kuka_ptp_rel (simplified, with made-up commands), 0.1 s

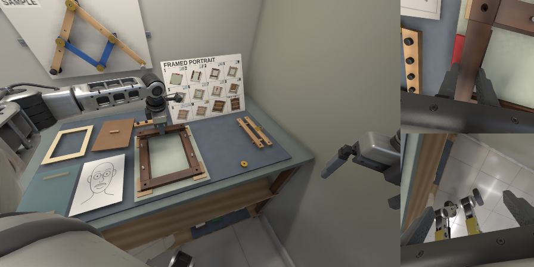R joints 97 61 -92 119 -85 92 -109, 379 -239 176, 0 0 -100, -22 -97 0, 110. L joints 70 59 -78 92 71 -84 -17, 483 351 64, 9 12 -99, -77 -62 -14, 27. Torso joints 402. Base. Head 21 44. Camera 116 30 479, 67 26 -70, 36 -93 0

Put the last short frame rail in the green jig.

L: PTP_REL {A1 -0.17, A2 -0.11, A3 -0.09, A4 -0.06, A5 -0.14, A6 0.28, A7 -0.44}
L: GRIP(17.4)
